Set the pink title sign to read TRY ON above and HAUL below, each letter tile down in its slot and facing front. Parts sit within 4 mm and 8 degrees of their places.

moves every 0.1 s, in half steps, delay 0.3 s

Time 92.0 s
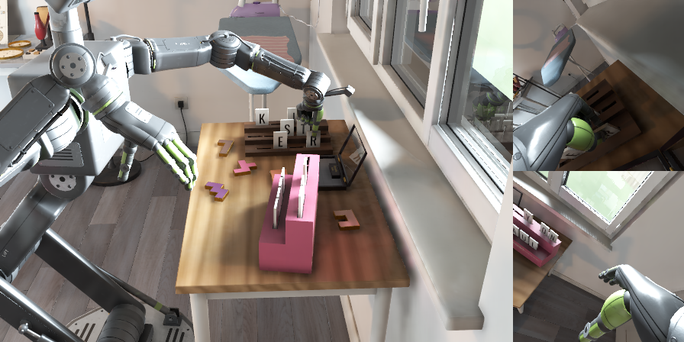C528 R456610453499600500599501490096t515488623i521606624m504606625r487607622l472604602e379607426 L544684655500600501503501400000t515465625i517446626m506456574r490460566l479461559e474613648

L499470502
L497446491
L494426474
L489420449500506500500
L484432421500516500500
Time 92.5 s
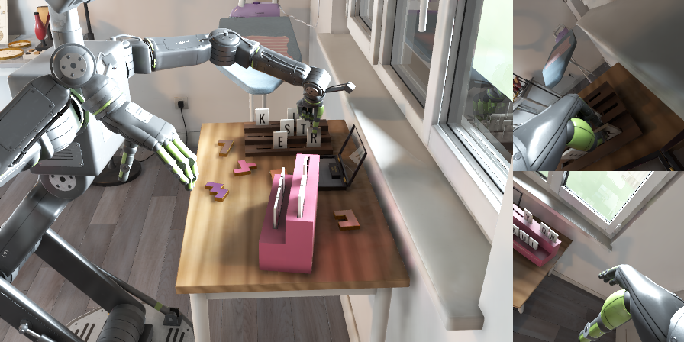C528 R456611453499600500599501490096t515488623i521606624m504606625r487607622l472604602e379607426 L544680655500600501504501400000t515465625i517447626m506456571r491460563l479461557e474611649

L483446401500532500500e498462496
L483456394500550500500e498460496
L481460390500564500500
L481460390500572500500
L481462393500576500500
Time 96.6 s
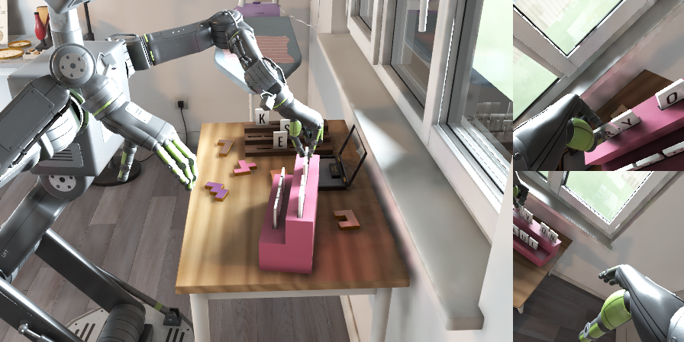C528 R456611453499600500599501490096t515488623i521606624m504606625r487607622l472604602e379607426 L530653556505600501401505510000t515465625i517447626m506456571r491460563l479461557e479594632

L496496502t500505500i500496500
Lt500506500i499491500m500500501r500500501l500500501
Lt500502500i499493500m500500502r500500502l500500502
Lt500498500i499497500
Lm500500502
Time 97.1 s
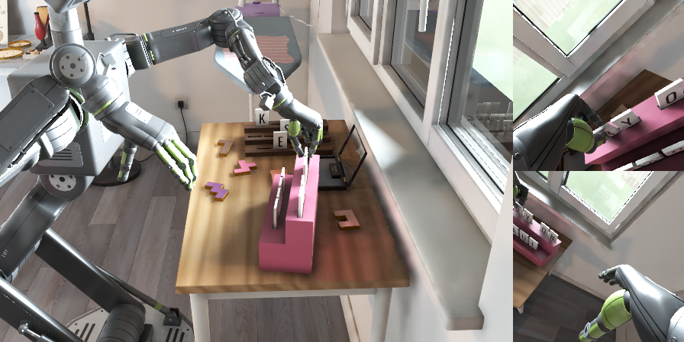C528 R456611453499600500599501490096t515488623i521606624m504606625r487607622l472604602e379607426 L529653556505600501401505510003t515468625i517444626m506456571r491460563l479461557e479593632

Ll500500501
Lt500499500r500500501
Lt500499500
hold
hold
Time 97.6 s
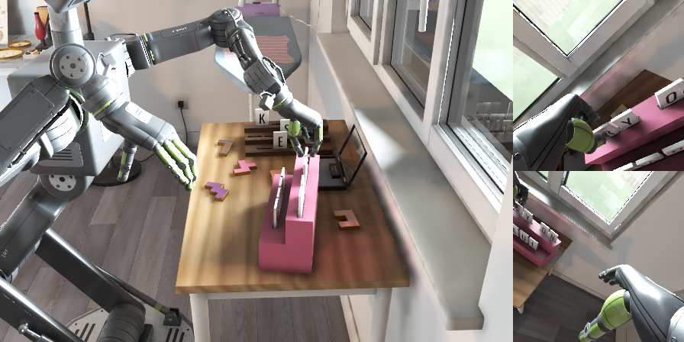C528 R456611453499600500599501490096t515488623i521606624m504606625r487607622l472604602e379607426 L529653556505600501401505510005t515468625i516439626m506456574r491460565l479461559e478593632

hold
L499480502t500505500i500496500
L499460509
L501448537
L503452570498498499500
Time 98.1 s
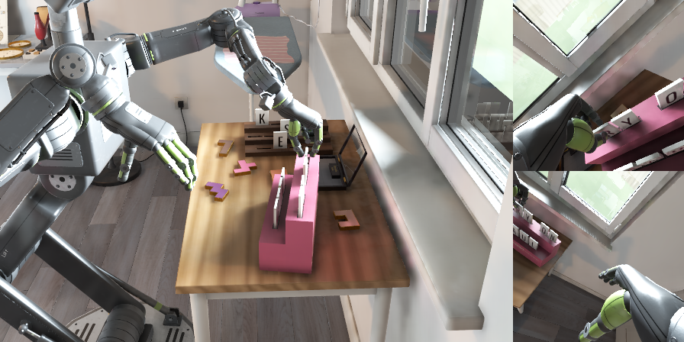C528 R456611453499600500599501490096t515488623i521606624m504606625r487607622l472604602e379607426 L529653556505600501401505510004t515467625i516439626m506456574r491460566l478461559e478593632

L505480600498488499500e472490573
L506506615500478500500e470500572
L508522619499460502500e474508560
L508526619499444502500
L508526619500432500500
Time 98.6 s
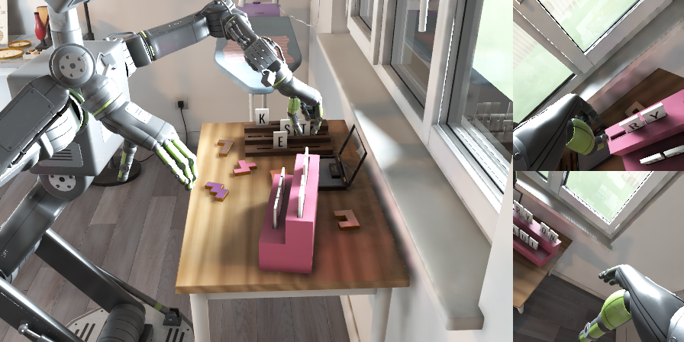C528 R456610453499600500599501490096t515488623i521606624m504606625r487607622l472604602e379607426 L530644573506600501400506503011t515471624i516436626m506456574r491460566l478461559e474589643

L508524619500426500500
L507524621499422502500e490514522
L509526622499422502500e492508516
L508526619499422502500
L508526619499424502500
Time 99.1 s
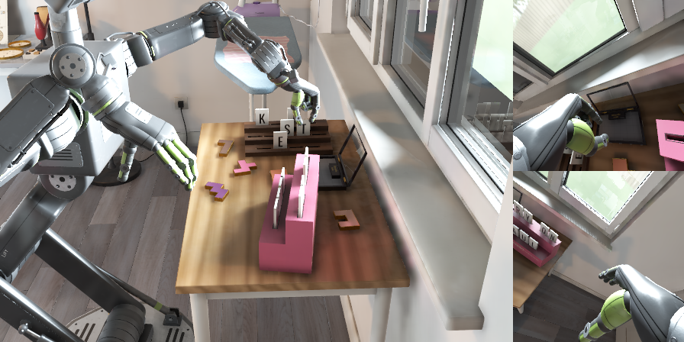C528 R456611453499600500599501490096t515488623i521606624m504606625r487607622l472604602e379607426 L533651605504600502415504448011t515471624i516436626m506456574r491460566l478461559e468593656

L508524619499424502500
L507524621500426500500
L507526618500438500500e498518506
L508528617500450500500e495512507
L507528607500468500500
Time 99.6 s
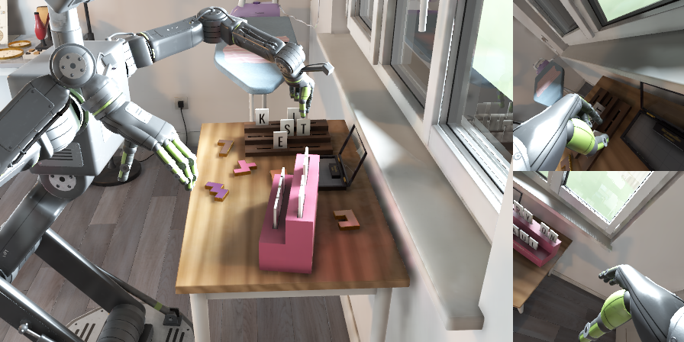C528 R456611453499600500599501490096t515488623i521606624m504606625r487607622l472604602e379607426 L535658638501600502471502404011t515471624i516436626m506456574r491460566l478461559e467597659

L506532591500486500500
L502532562500496500500
L499530533
L501518513
hold
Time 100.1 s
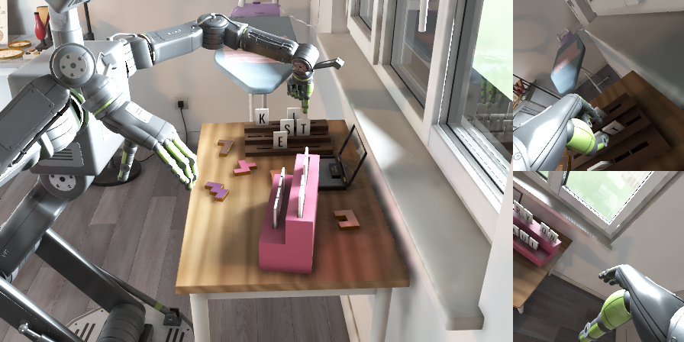C528 R456610453499600500599501490096t515488623i521606624m504606625r487607622l472604602e379607426 L537667666500600501503501400011t515471624i516436626m506456574r491460566l478461559e465603662

L498496499
hold
L497498501t500494500i500507500
L499510502498498499500
L499522502t500494500i501508500
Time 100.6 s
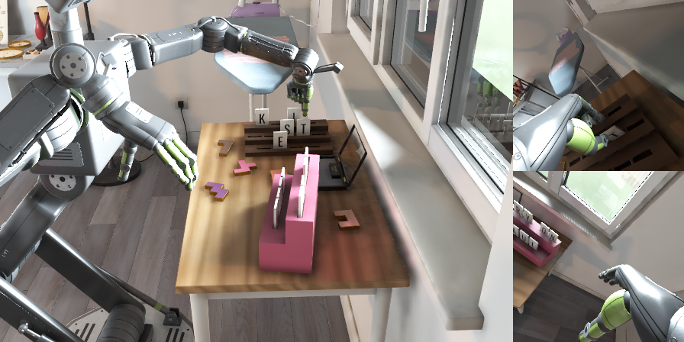C528 R456610453499600500599501490096t515488623i521606624m504606625r487607622l472604602e379607426 L537670669500600502503502400011t515471624i516436626m506456574r491460566l478461559e465605662

L499530502t500495500i501507500
L499534502t500495500i501507499
L497528501t500495500
L497520501t500499499
Lt500496498i500505498m500500499r500500499l500500499
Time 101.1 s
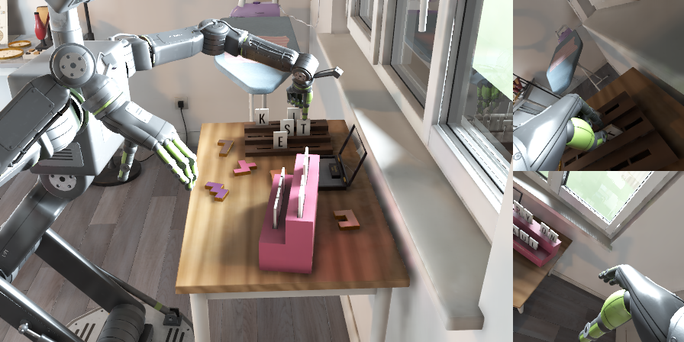C528 R456610453499600500599501490096t515488623i521606624m504606625r487607622l472604602e379607426 L537675669500600501504501400000t515464625i516445626m506456574r491460566l478461559e465607662

Lm500500498r499500498l501500498
Li501504499m500500497r499500497
Ll500500498
hold
hold
L499480502
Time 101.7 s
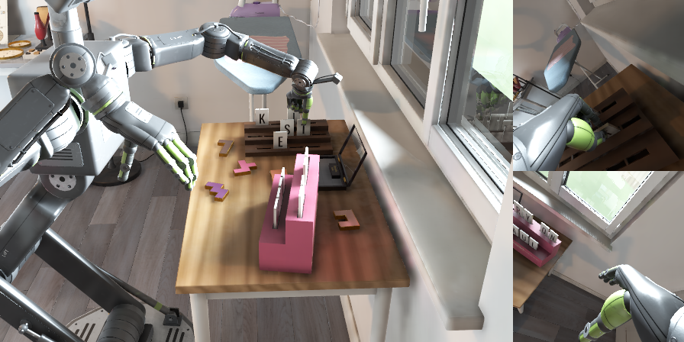C528 R456610453499600500599501490096t515488623i521606624m504606625r487607622l472604602e379607426 L537679669500600501504501400000t515464624i516447626m506456572r490460564l479461558e466609662

L499458502
L498426499e493462507
L497402493498502499500e492454509
L495396468500510500500e488452507
L493408439500522500500e494456501
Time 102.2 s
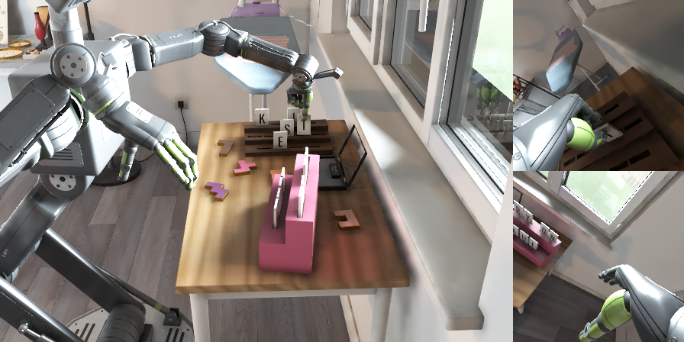C528 R456610453499600500599501490096t515488623i521606624m504606625r487607622l472604602e379607426 L537673669500600501504501400000t515464624i517447626m506456571r490460563l478461557e465608662

L491436409500542500500e493468503
L492462391500558500500e493478503
L491478382503568499500e494482501
L489482381501574498500e498486499
L489482381500578500500e499488497
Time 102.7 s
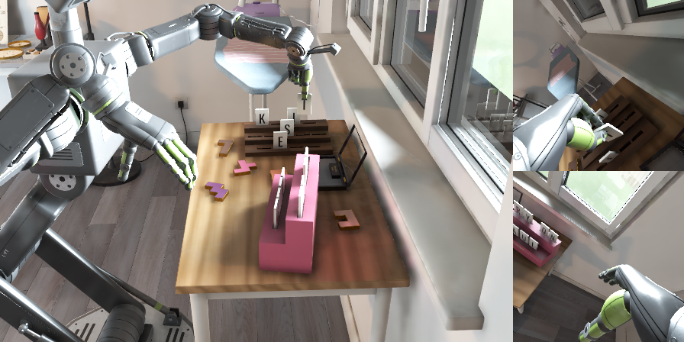C528 R456610453499600500599501490096t515488623i521606624m504606625r487607622l472604602e379607426 L536651653501600501481501402000t515464624i517447626m506456571r490460563l478461557e463596664

L491482382500578500500t502496499m500500499r500499499e502488494
L491482382500578500500e506488487
L492482381500578500500
L490482380500576500500
L491482382500574500500
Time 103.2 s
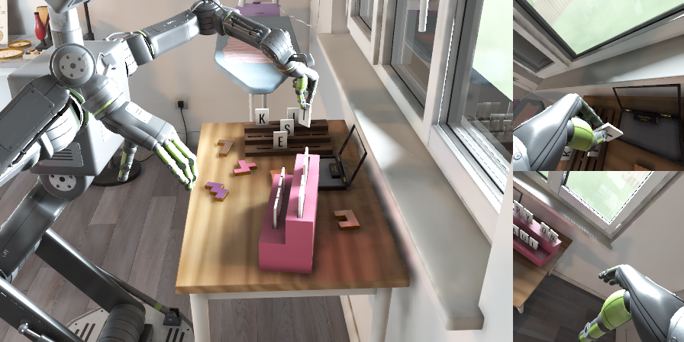C528 R456611453499600500599501490096t515488623i521606624m504606625r487607622l472604602e379607426 L534647621502600502421503438000t515464624i517447626m506456570r490459563l478461557e463592663

L491484382500564500500e524490461
L491486385498550499500e529488450
L491492392498532499500e531494444
L491506407497516501500e531502441
L494518438e523504453
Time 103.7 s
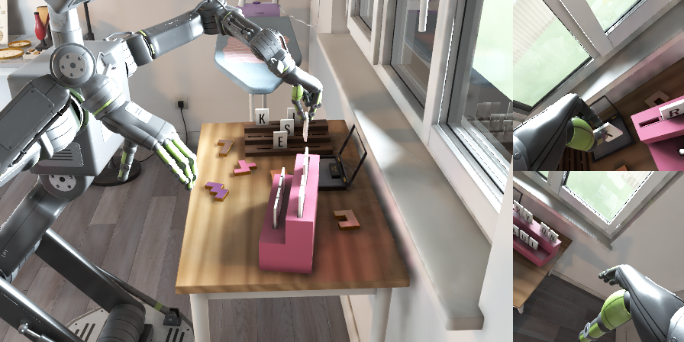C528 R456610453499600500599501490096t515488623i521606624m504606625r487607622l472604602e379607426 L532642587503600502400503500000t516464624i517447626m506456570r490459562l478461557e467590656

L497522469
L498516492
hold
hold
hold
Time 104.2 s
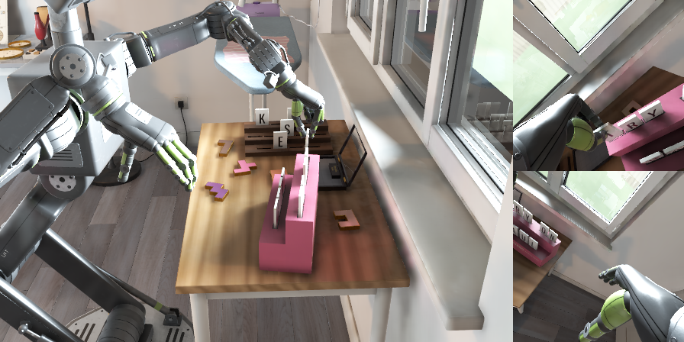C528 R456611453499600500599501490096t515488623i521606624m504606625r487607622l472604602e379607426 L531646569503600501401503511000t516464624i517447626m506456570r490459562l478461557e474590643

L498502503500500493500
L499504504501502488500
L499504504
L499502504499500497500
hold
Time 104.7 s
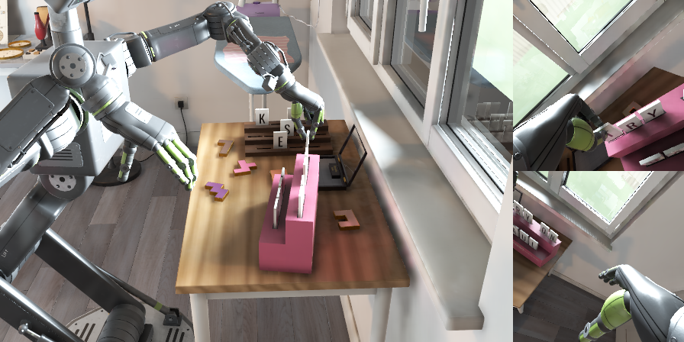C528 R456611453499600500599501490096t515488623i521606624m504606625r487607622l472604602e379607426 L531647569506600501401506511000t516464624i517447626m506456570r490459562l478461557e474591643

hold
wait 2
L498498503498502499500
L498502503
L499506502
L499508502
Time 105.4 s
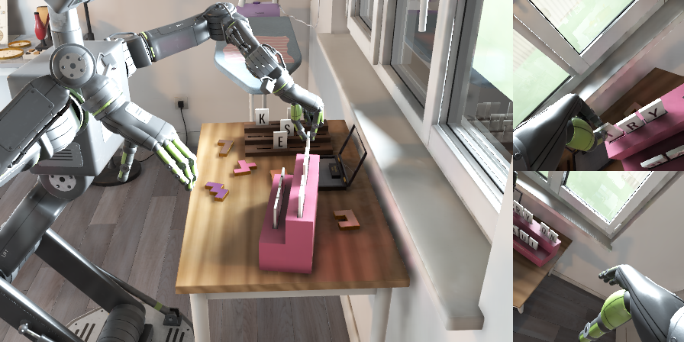C528 R456611453499600500599501490096t515488623i521606624m504606625r487607622l472604602e379607426 L532648569509600501401508511000t516464624i517447626m506456570r490459562l478461557e474591644

L497508501
L497510501
L499510502
L499508504
L498508503
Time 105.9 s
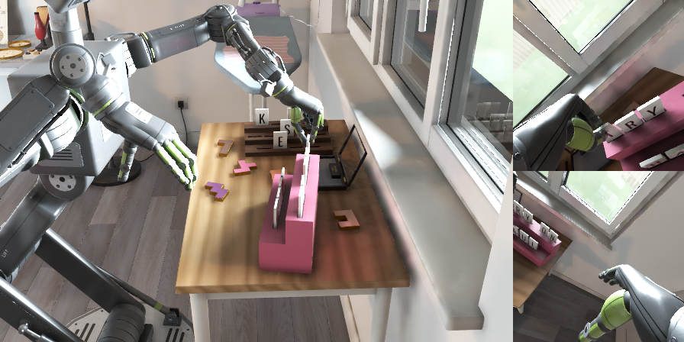C528 R456611453499600500599501490096t515488623i521606624m504606625r487607622l472604602e379607426 L532650569509600500401509512000t516464624i517447626m506456570r490459562l478461557e474593644

L498506503
L499502502
L499500502
hold
hold
